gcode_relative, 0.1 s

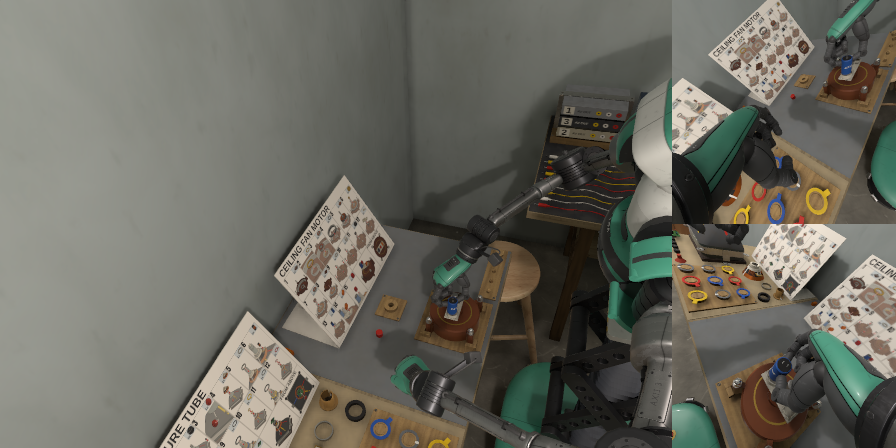R 408 43 117, -15 24 -96, 80 60 3, 11, tips 18 28 107, 18 64 108, 6 44 65, -10 42 58, -22 41 52. L 402 321 187, -11 -15 -98, -81 58 1, 22, tips 16 -22 107, 17 -72 107, 6 -44 74, -10 -40 66, -22 -39 60. Base. Camera 238 836 1235, 37 -62 -70, -91 -39 -13

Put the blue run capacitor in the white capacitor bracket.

T1 G91 G1 X-0.4 Y0.2 Z-3.0 A0.0 B0.0 C0.0 S0.0
